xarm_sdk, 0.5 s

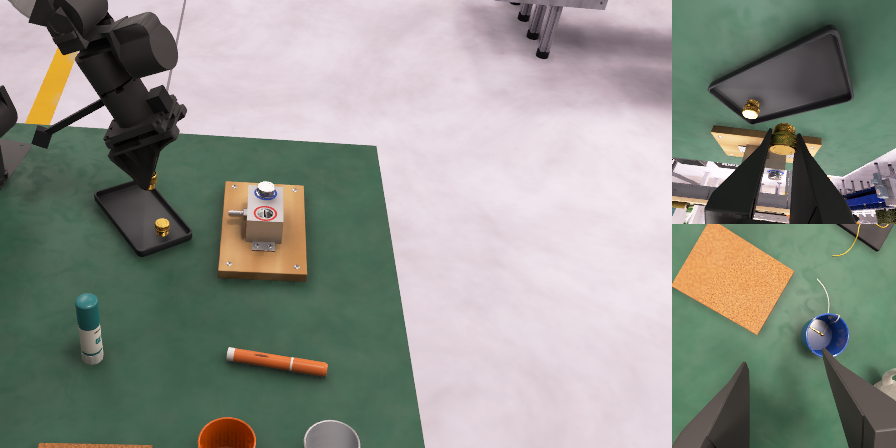R 346 -316 107, 34 19 -92, 77 -62 16, 75. L 312 279 70, 48 4 -88, -7 100 1, 25. Camera 613 -622 776, -2 77 -63, 99 12 11
right.set_servo_cartesian([346.5, -315.5, 106.9, 170.4, -21.1, 54.5])
right.set_gripper_position(850)
left.set_servo_cartesian([311.5, 278.6, 69.6, 179.5, 28.8, -176.1])
left.set_gripper_position(283)

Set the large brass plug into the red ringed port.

left.set_servo_cartesian([404.1, 252.0, 102.9, 178.7, 28.9, -157.6])
left.set_gripper_position(169)
